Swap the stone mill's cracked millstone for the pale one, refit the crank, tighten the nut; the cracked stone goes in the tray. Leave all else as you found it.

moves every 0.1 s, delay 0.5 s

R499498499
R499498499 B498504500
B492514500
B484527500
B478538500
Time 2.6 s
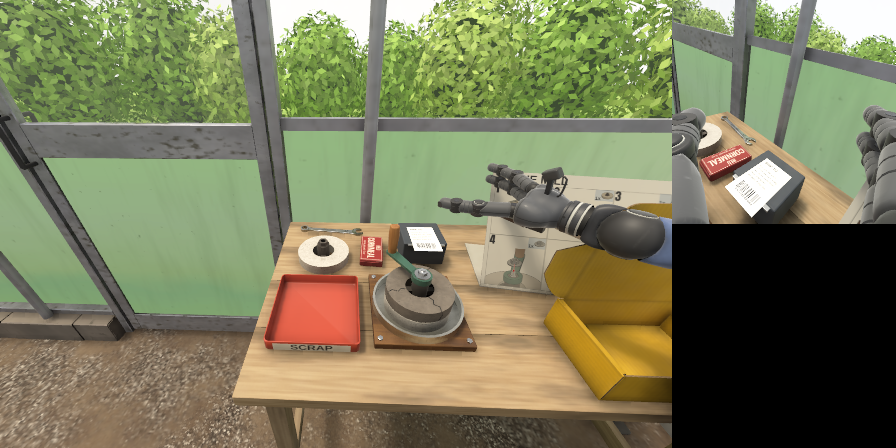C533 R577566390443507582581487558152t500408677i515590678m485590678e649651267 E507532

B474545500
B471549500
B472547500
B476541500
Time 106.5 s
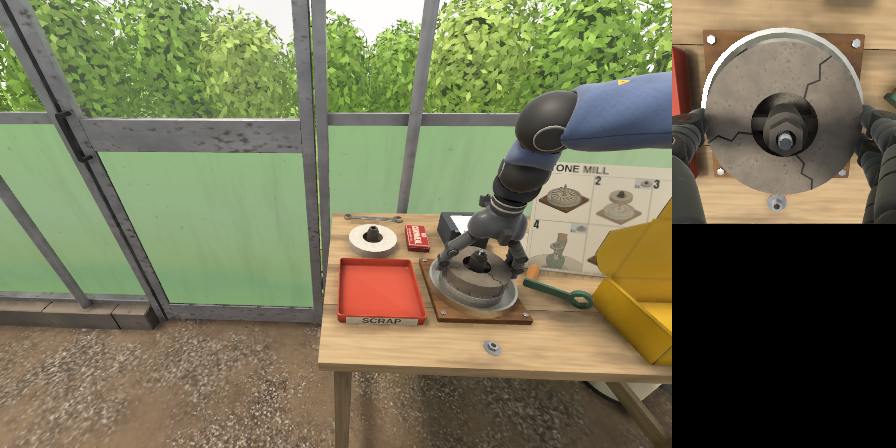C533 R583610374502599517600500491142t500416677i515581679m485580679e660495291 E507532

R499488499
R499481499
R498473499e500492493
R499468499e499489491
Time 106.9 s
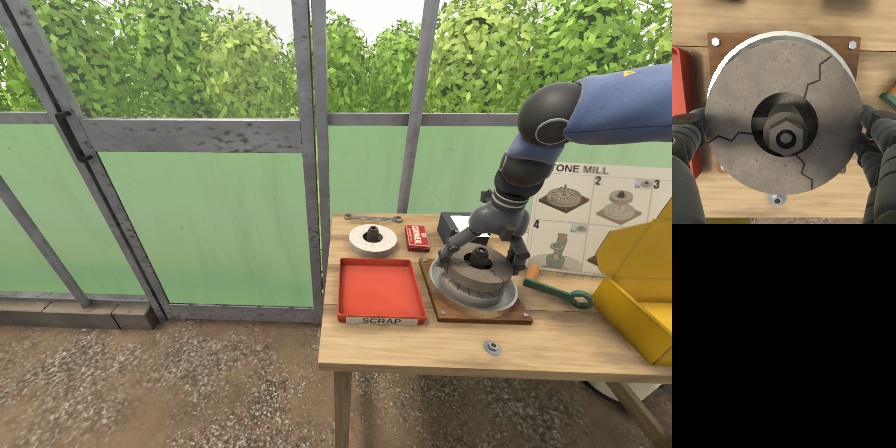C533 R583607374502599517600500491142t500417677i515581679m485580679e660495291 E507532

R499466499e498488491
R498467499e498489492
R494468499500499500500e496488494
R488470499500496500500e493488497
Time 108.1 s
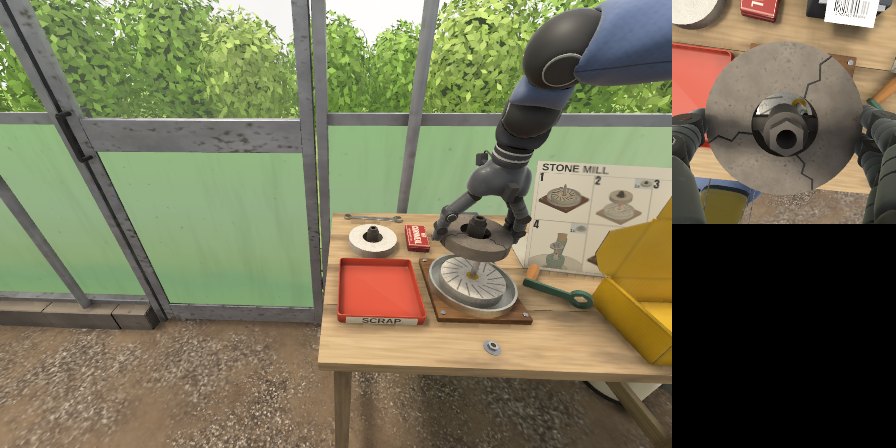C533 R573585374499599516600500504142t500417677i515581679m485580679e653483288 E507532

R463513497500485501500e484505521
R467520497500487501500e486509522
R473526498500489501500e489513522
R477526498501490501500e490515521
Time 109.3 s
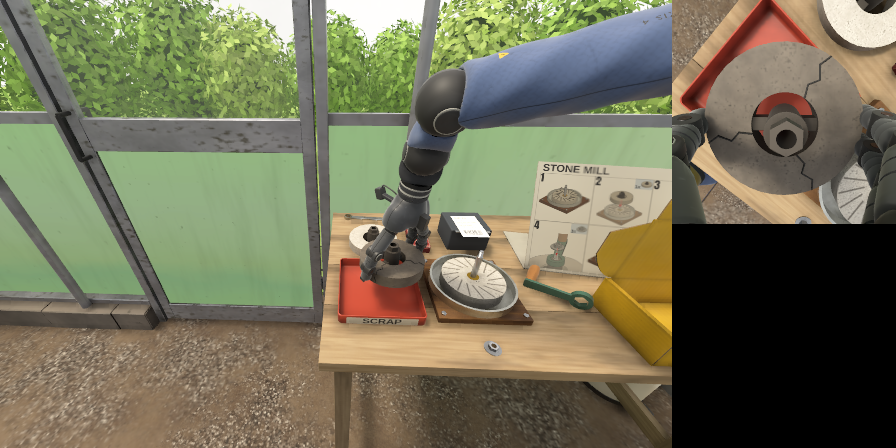C533 R530604373490599513578500562142t500417677i515581679m485580679e630484315 E507532

hold
hold
R499501499
R499509499500499500500
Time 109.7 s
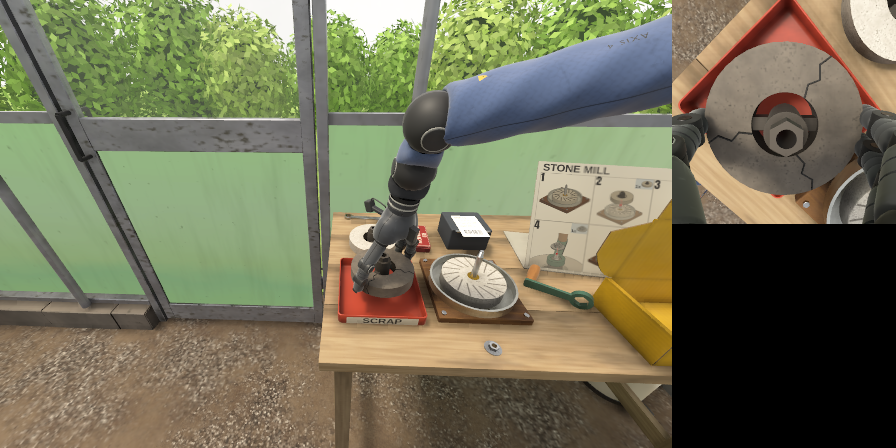C533 R526610373489599512574500567142t500417677i515581679m485580679e627487319 E507532

R499513499e500511507
R499513499e500510506
R499512499e500511506
R500512498e502511505
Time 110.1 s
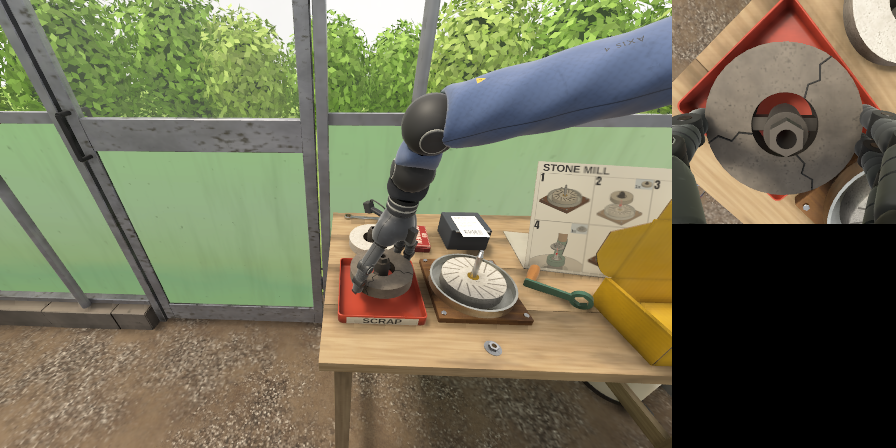C533 R525610373489599513574500567142t500417677i515581679m485580679e628487320 E507532

R500509499e500510505
R500505499e501505502
R499500499e501503501
Re502502500
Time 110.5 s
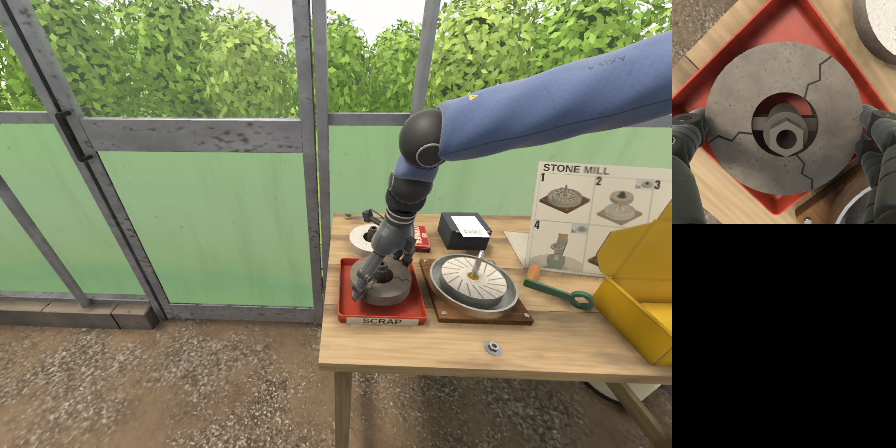C533 R525617373489599512573500568142t500417677i515581679m485580679e627491322 E507532

hold
hold
R499499499t500517504i500486503m500487503
Rt500505501i500495501m500496501
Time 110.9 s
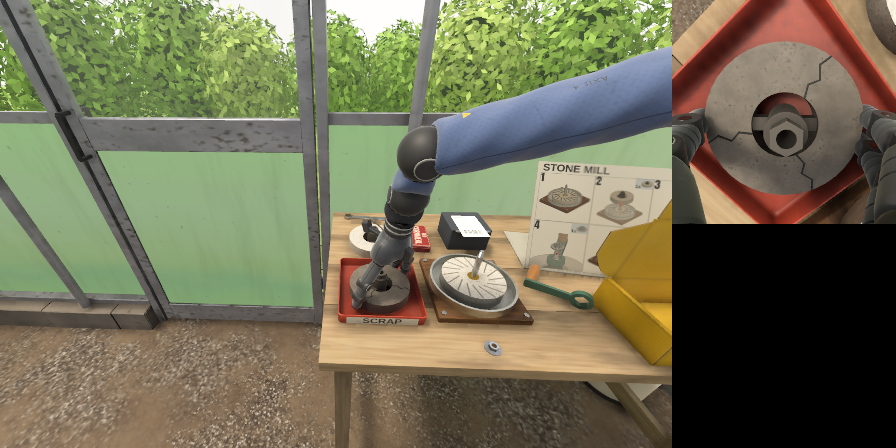C533 R525624373489599512573500568142t500417677i515581679m485580679e627495325 E507532

Rt500499500i500501500m500501500
R500497499t500498500i500502500m500502500
R499489499t500497500i500503500m500503500
R499480499t500497501i500504501m500504501e503490491
R499470499t500495500i500506500m500506500e503484487
R499464502t500496500e503483487
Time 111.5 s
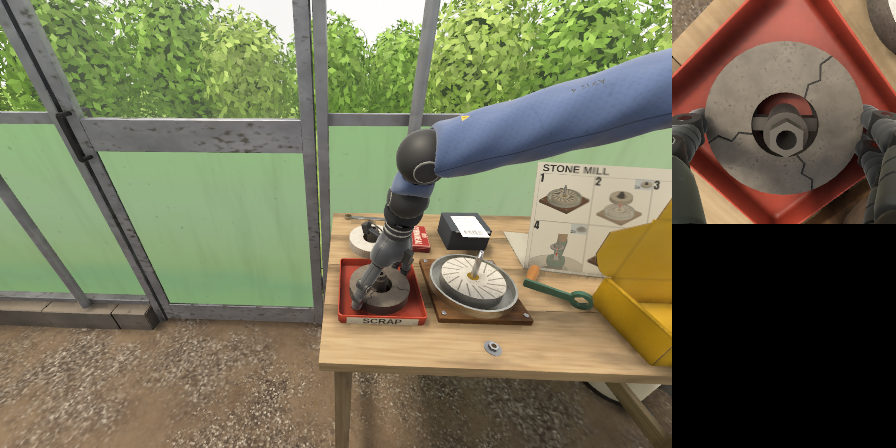C533 R525624373489599513573499568142t500416677i515582679m485581679e627495326 E507532

R500471517m500503499e499489494
R501482534500500500500e493497503
R501491545e489503509
R501495548e487505512
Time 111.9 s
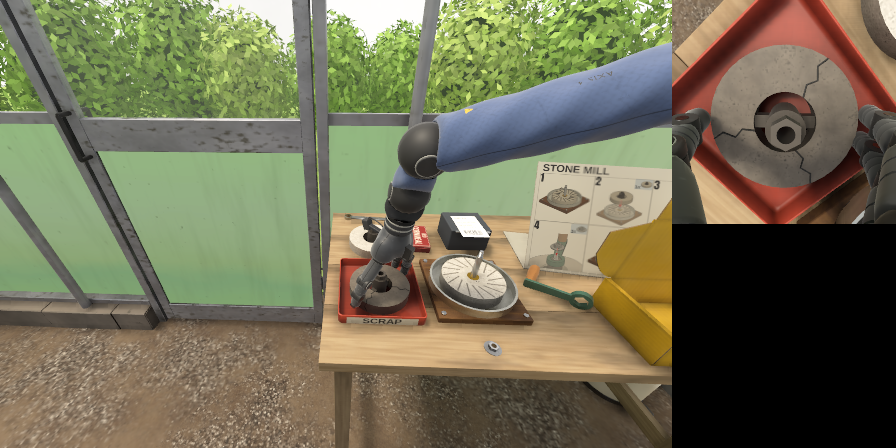C533 R525620373489599513574500568151t500412677i515586678m485585679e627492323 E507532

R501496548e485506514
R500495548e483506515
R500495547e482506515
R501496545e481506514
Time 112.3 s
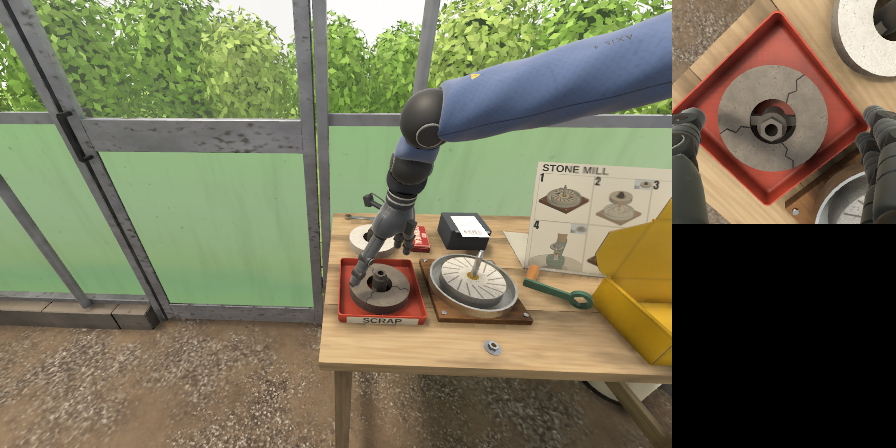C533 R526608381489599513573500568152t500408677i515590678m485590678e626487321 E507532

R501496540
R500497533
R500497524
R500497516
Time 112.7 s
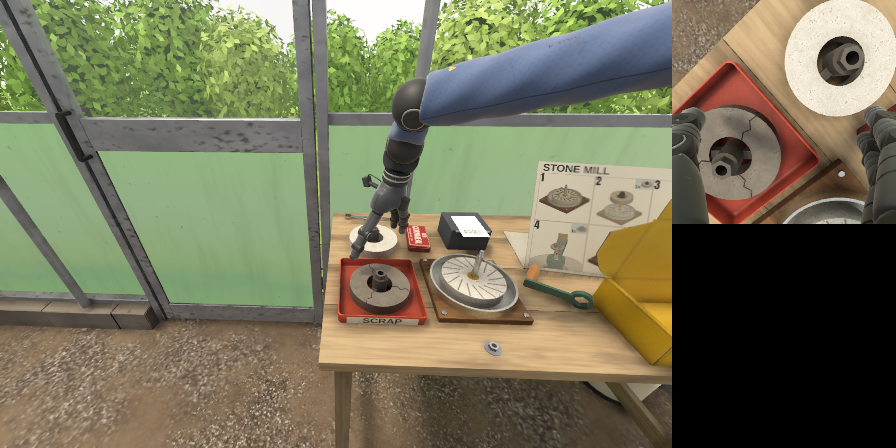C533 R527607402488599512573501568152t500408677i515590678m485590678e619489327 E507532

R500498507
R499499501
hold
hold
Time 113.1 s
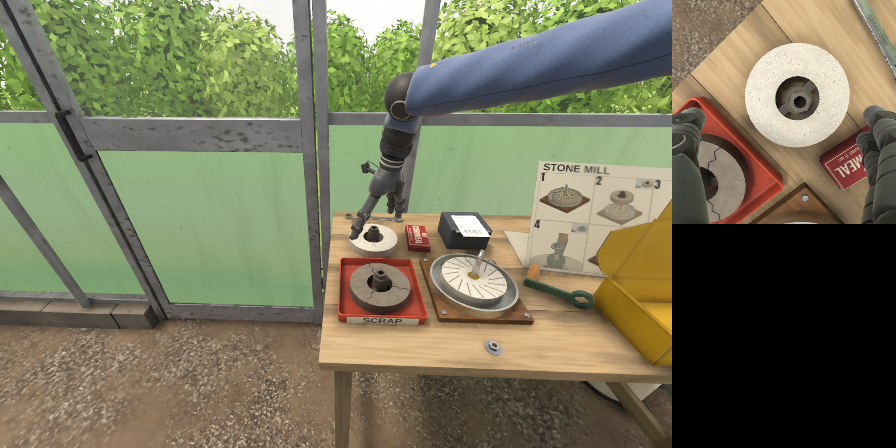C533 R528605420488599512573501568152t500408677i515590678m485590678e611490332 E507532

R498507500
R498517500
R498525500
R499527499
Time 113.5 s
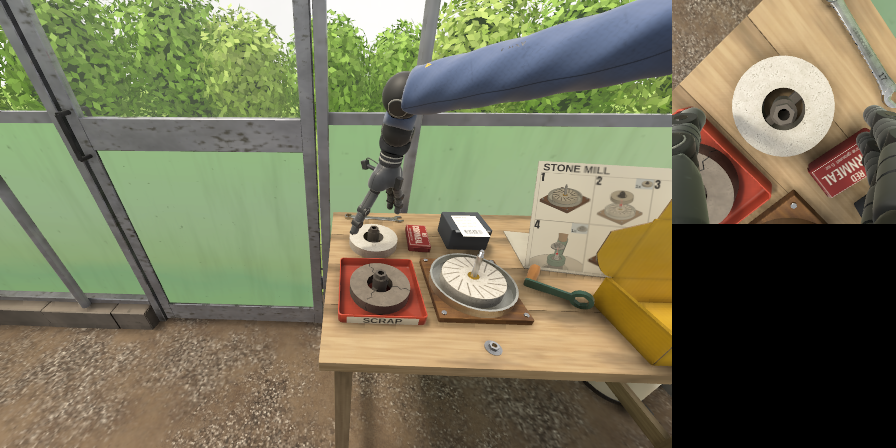C533 R528605424489599512573500568152t500408677i515590678m485590678e609491333 E507532

R499525499
R499523499
R498519499
R499515499
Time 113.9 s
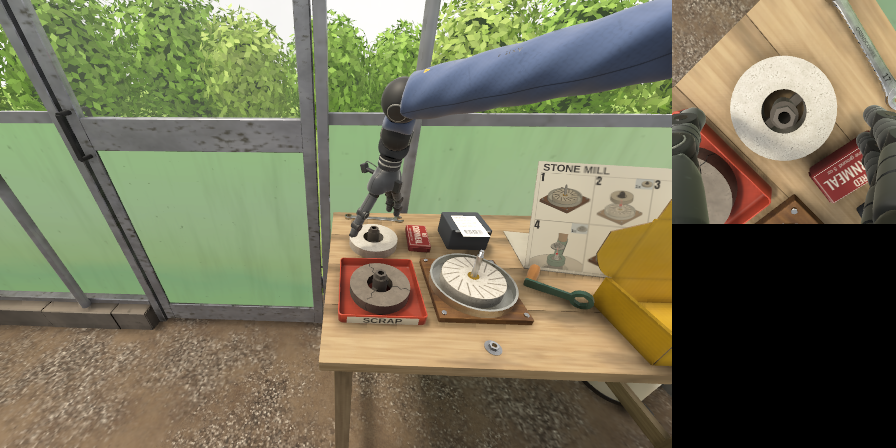C533 R528607425489599513573500568152t500408677i515590678m485590678e609493335 E507532

R499507499
hold
R499498499
hold
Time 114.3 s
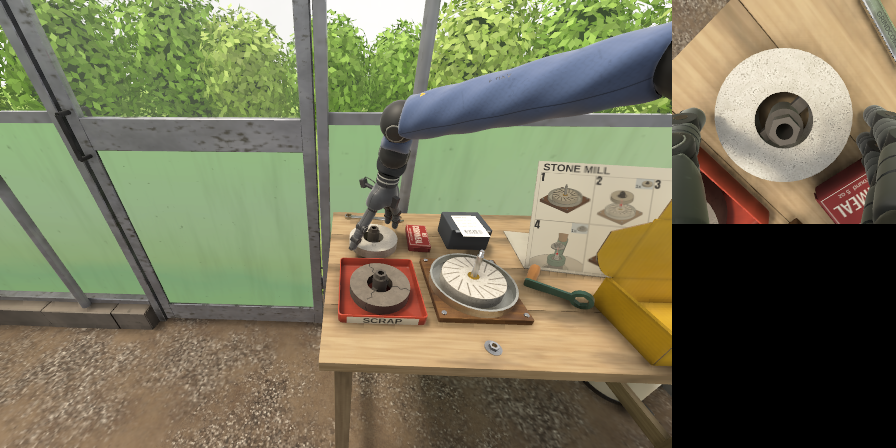C533 R528620425489599512573500568152t500408677i515590678m485590678e609499338 E507532

R500499499t500504500i500496500m500496500
Rt500505500i500495500m500495500
R501498499m500495500
Rt500503500i500496500m500496500
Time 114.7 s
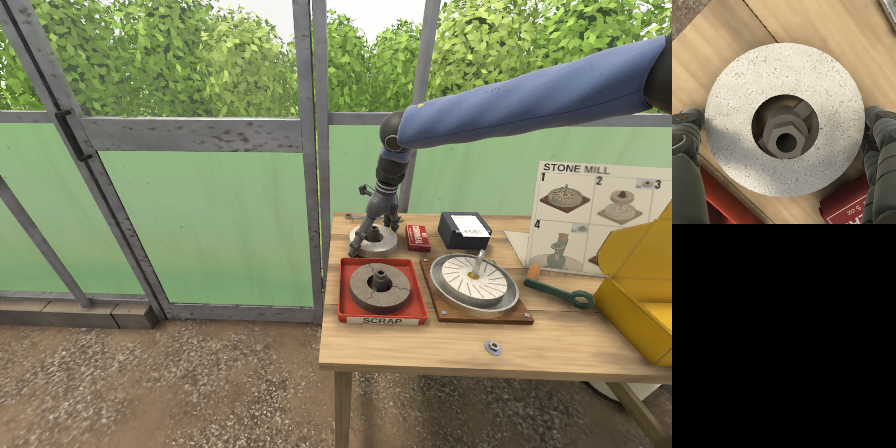C533 R528625425489599513573500568152t500408677i515590678m485590678e609502339 E507532

Rt500504500i500496500m500495500
Rt500499500i500496500m500496500
R499499500i500500499m500496500
Rt500504502i500498501m500498501
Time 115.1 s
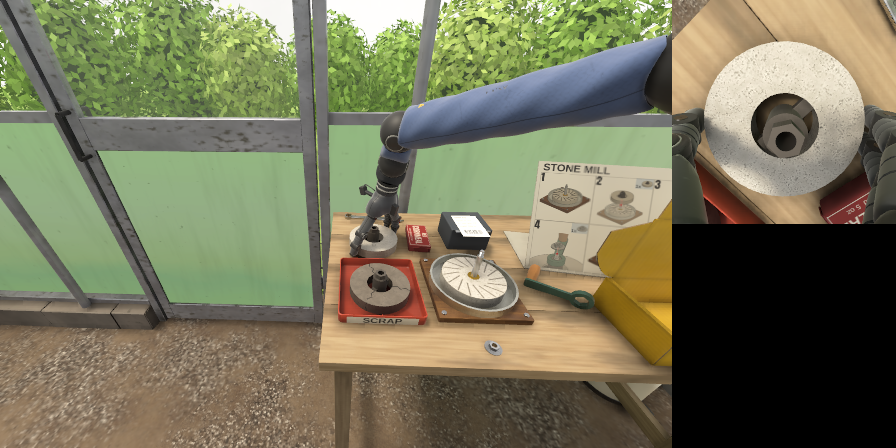C533 R528625425489599513573500568152t500412677i515586679m485586678e609502339 E507532

Rt500515504i500491503m500492503
Rt500524505i500484504m500486504
Rt500524504i500483503m500483503
Rt500523504i500482503m500483503
Rm500482503
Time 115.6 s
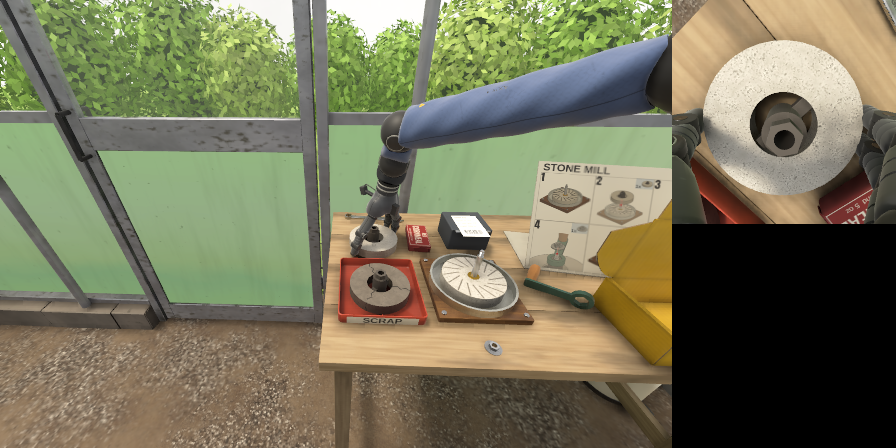C533 R528625425489599513573500568147t500412677i515582678m485581678e610502339 E507532

hold
hold
hold
R500496500
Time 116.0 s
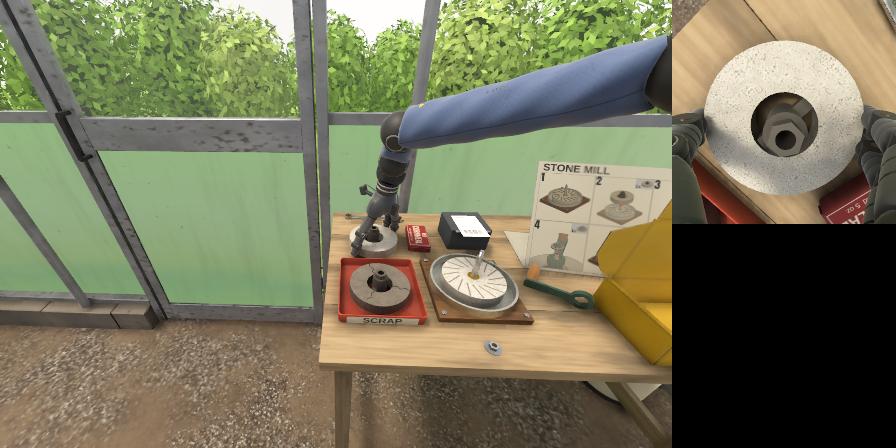C533 R528625425489599513573499568141t500416677i515581679m485580679e609502339 E507532

R500493500
R499490500
R499485499
R499478499
R499472498
R501467496500502501500e502484492
R506460492500503500500
R513457487500506500500
